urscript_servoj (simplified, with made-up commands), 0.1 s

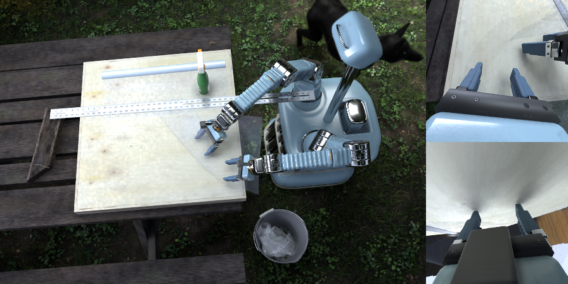R joints -54 52 -20 47 -12 56 -161, 619 208 819, 59 26 -76, -41 91 0, 80. L joints -36 -14 -38 107 -14 34 162, 521 343 837, 77 -15 -62, -20 -98 0, 62. Torso joints 237. Camera 550 877 2429, 1 -39 -92, -100 8 -5
right: servoj([-0.9386, 0.9151, -0.3526, 0.8262, -0.2011, 0.9766, -2.8174])
right: rq_move(39)
left: servoj([-0.6198, -0.2383, -0.6639, 1.8670, -0.2526, 0.5875, 2.8235])
left: rq_move(86)
set_torso([0.237])

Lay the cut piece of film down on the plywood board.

right: servoj([-0.9364, 0.9190, -0.3517, 0.8265, -0.1994, 0.9788, -2.8174])
left: servoj([-0.6371, -0.1195, -0.7205, 1.8053, -0.1644, 0.5296, 2.7998])
left: rq_move(94)
